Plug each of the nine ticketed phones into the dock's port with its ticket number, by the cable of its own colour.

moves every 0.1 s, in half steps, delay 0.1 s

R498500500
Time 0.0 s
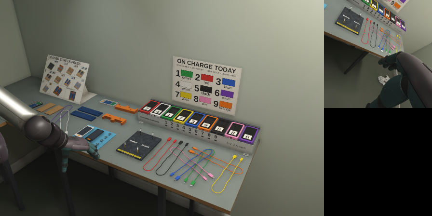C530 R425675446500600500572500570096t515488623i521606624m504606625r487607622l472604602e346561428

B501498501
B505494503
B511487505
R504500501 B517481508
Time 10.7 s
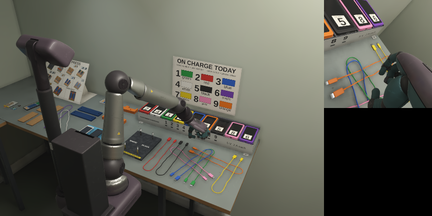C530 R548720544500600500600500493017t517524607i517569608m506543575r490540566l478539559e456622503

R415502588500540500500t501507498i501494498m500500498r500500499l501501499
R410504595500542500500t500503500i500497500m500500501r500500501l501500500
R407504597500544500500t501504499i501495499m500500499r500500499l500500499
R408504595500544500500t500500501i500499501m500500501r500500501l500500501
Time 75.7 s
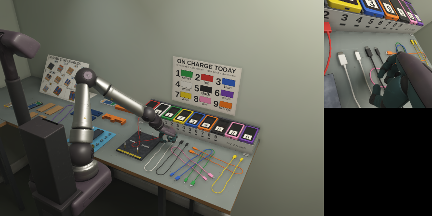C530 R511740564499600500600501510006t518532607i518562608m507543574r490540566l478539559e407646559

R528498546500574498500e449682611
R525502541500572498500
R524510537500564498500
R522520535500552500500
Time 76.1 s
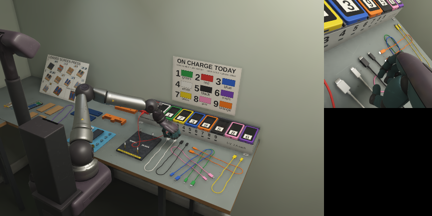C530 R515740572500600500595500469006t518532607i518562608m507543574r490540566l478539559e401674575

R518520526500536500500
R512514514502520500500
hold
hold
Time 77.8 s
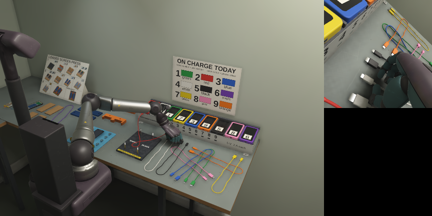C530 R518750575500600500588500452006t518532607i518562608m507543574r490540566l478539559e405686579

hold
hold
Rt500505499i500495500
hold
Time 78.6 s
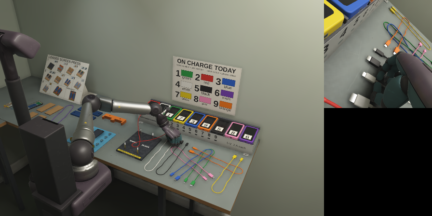C530 R518752575501600500587500452000t517537606i519555607m507543574r490540566l478539559e405687579

Rt500503500i500497500
Rt500499500i500500501
Rt501504497i501496498m500500499r500501499
Rm500500498r500501498l501500499
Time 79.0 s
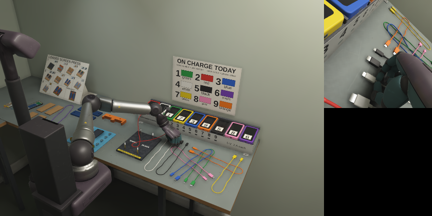C530 R518752575501600500587500452000t517537607i519553608m507543574r490540566l478539559e405687579

Rm500500497r500500498
Rr500500498l500500498
Rt500504498i500496498r500500498
Rt500505498m500500499
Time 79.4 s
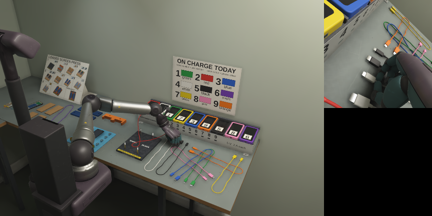C530 R518752575500600500587500452000t518538605i519553607m507543571r490540564l479539557e405687579

Ri501495498m500500499r500500499
R498492498t501506497i501494497m500500498r500501499l501501499
R498478498
R496452501t501507496i501493496r500500499
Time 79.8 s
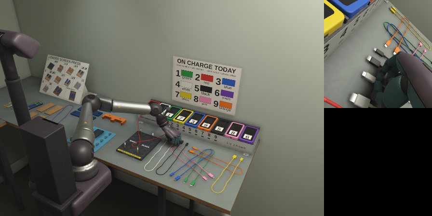C530 R518752575500600500588500452000t518538606i519552607m507543570r490541562l479540556e405687579

R493426503
R488406512t501509496i502492496r500500499l500500499e485466491
R478390520
R460398540500500502500t501510495i501490494m500501499r500500499
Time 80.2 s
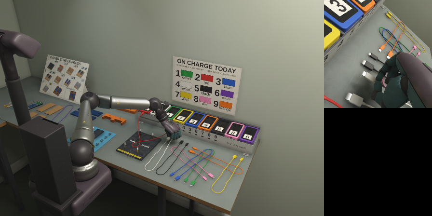C530 R517741576501600500588500452000t518538606i520552608m507543569r490541562l479540556e403682578

R441420558t501512494l500500499
R423450577497502504500e452502493
R413476588t503513492i501488492m500500499r499501499
R408492593497502504500
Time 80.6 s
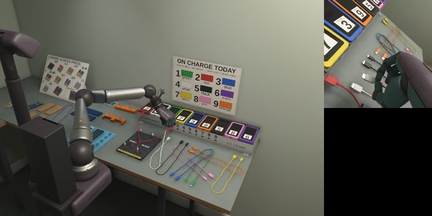C530 R508727585500600500587500451000t516539607i520552608m507544568r490541561l479540555e397678576

R406498593499502504500t503514491i502487491m500500499r500501499l500500499
R413506586e462518495
R426518574499502504500t504515491i503486490m500500499r500500499e474524499
R443532557e481532503
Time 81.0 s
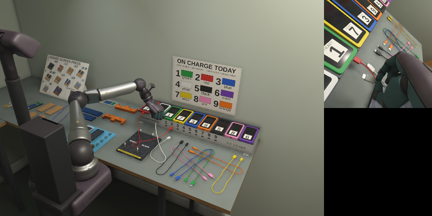C530 R491727603498600499587501450000t515539606i519552608m507544567r490542560l478540554e387682575

R460544540t504516490i503485489m500500498r500500498l500501499
R476542522t504515491i503486490m500500497r500501498l500501498
Rt503511494i502489493r500501498
Rm500501498r500501498
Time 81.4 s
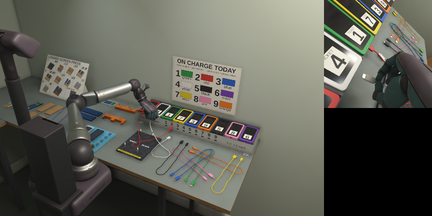C530 R484733610497600498586502450000t515539606i519552608m507544565r490542558l478541552e385686576

Rl500501499
hold
hold
R502496500499508508500
R504494501497514514500
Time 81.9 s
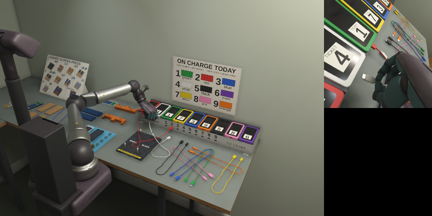C530 R484734611496600498586503449000t515539607i519552608m507545563r490543556l478542551e386686576

R506494503495518517500
R504494501495516515500
R502496500498512512500
hold
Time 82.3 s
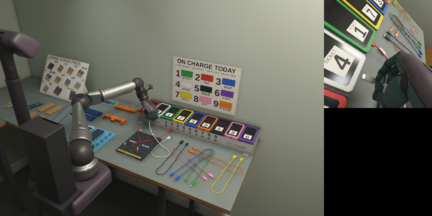C530 R484733611487599497580509441000t515539607i519552608m507545563r490543556l478542551e393684577

hold
hold
R504498503498500498500
R507498507496500497500
R510498510
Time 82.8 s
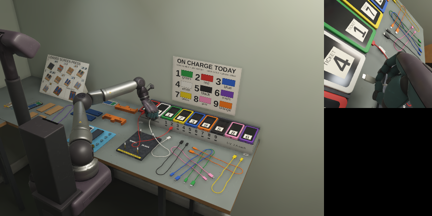C530 R484733612486599497580509440000t515539607i519552608m507545563r490543556l478542551e395684578

R510498510
R508498510
R507498507
Rt505514492i503487491
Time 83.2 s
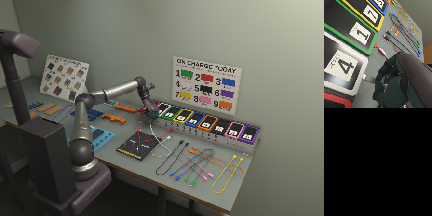C530 R485733613487599495579508440000t515539607i519552609m507545563r490543556l478542551e397685578

R505500507t505516490i503485489
Rt506518488i504483487
Rt506520486i505481484
Rt506522484i505479482
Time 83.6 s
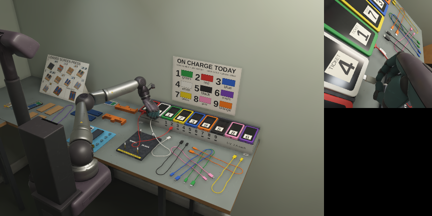C530 R486733613487599495579508440000t514540607i519552609m507545563r490543556l478542551e398685578

Rt507523483i506478481
R500498502
R497498495
R494498489
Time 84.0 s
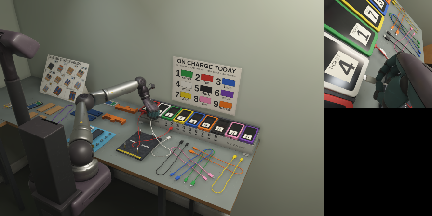C530 R486733613487599495579508440000t514540607i519552609m507545563r490543556l478542551e397685578

R493498482
R493498481t506521485i505479483m500500499
Rt506520486i505481485
hold
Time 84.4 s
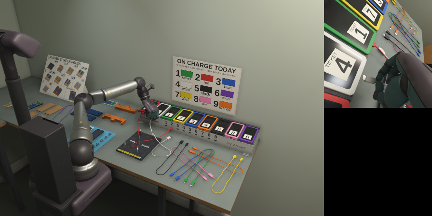C530 R485733611487599496580508440000t514540607i519552609m507545563r490543556l478542551e394684577

R499500496
hold
hold
R506500501503500505500
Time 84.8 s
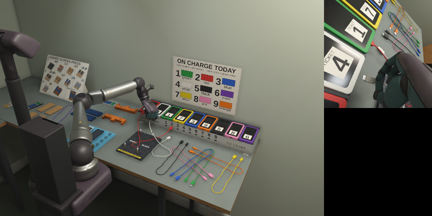C530 R484733611487599495580508440000t514540607i519552609m507545562r490543556l478542551e394684577

R511502506505498507500
R514502511505498507500
R510502512
R508500512
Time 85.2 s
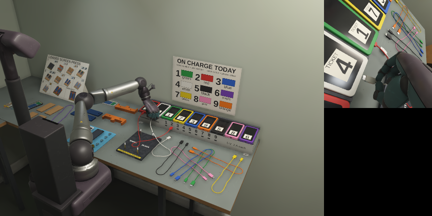C530 R486734613484599497580512441000t514540607i519552609m507545562r490543556l478542551e397683578

R506498509
R505498507t506521485i505480484
R505498505502500500500t507523483i506478481
hold
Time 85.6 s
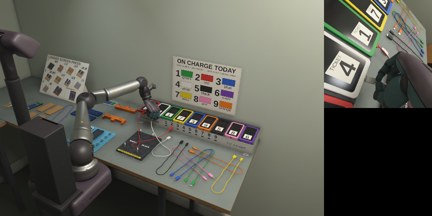C530 R486734613483599497580512441000t514540607i519552609m507545562r490543556l478542551e399683578

R503498505
hold
hold
R498498498e496508501
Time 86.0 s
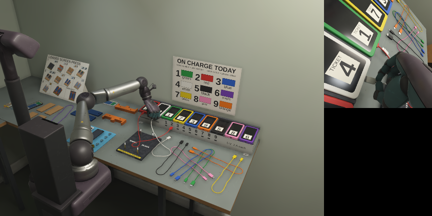C530 R486734613483599498579512440000t514540607i519552609m507545562r490543556l478542551e399683578

R496496491
R493494484
R491492480
R493494482
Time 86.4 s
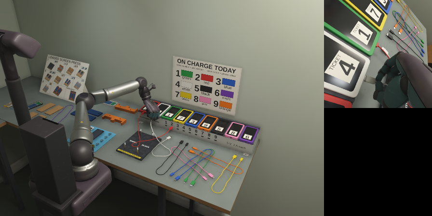C530 R485734612483599498580512441000t514540607i519552609m507545562r490543556l478542551e397683578

hold
hold
hold
R502504500498502498500
R505508505497502495500
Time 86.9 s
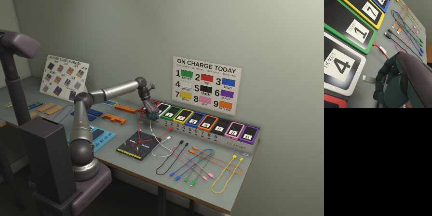C530 R485733611483599498580512441000t514540607i519552609m507545562r490543556l478542551e396683577

R508508510
R508504510
R508500510
R506498509
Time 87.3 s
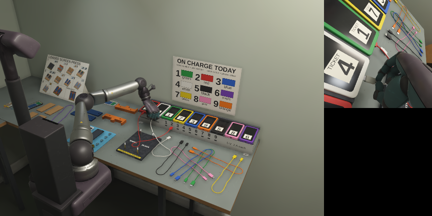C530 R486735613485599497579510440000t514540607i519552609m507545562r490543556l478542551e397685578

hold
hold
hold
hold
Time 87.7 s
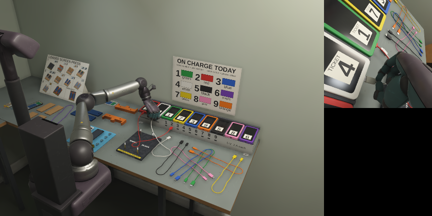C530 R486735613485599496579510439000t514541607i519552609m507545562r490543556l478542551e398685578

hold
R500496500500498500500
R496496491
R492492486
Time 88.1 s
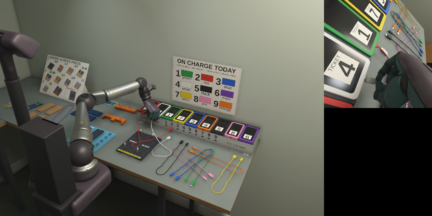C530 R486735613485599496579510440000t514541607i519552609m507545562r490543556l478542551e398685578

R491488482
hold
hold
hold
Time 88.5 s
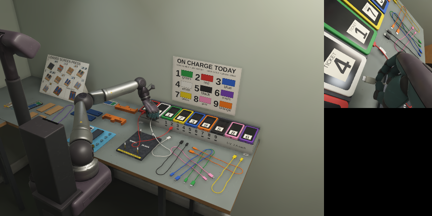C530 R485733611485599496580510440000t514540607i519552609m507545562r490543556l478542551e395684577

hold
R504498503504500503500
R506496509
R508496512504500503500
R508498512
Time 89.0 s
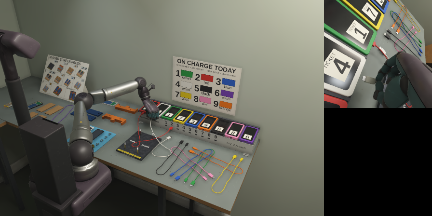C530 R485733612484599498579511440000t514540607i519552609m507545562r490543556l478542551e397683578

R508498510
R506498509502500500500
hold
hold
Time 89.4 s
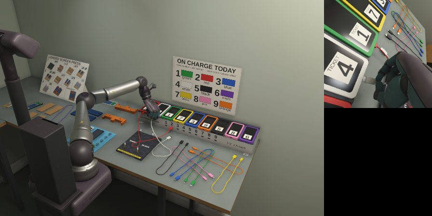C530 R486733613483599498579512440000t514541607i519552609m507545562r490543556l478542551e399683578

hold
R500498502
R497498495
R494498487
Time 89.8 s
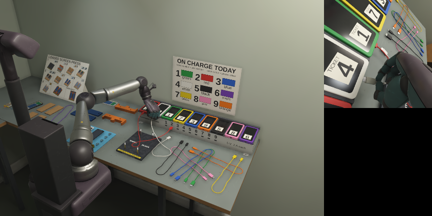C530 R486733613483599498579512440000t514541607i519552609m507545562r490543556l478542551e399683578

R495498483e486502499
R495498483e488504500
hold
hold
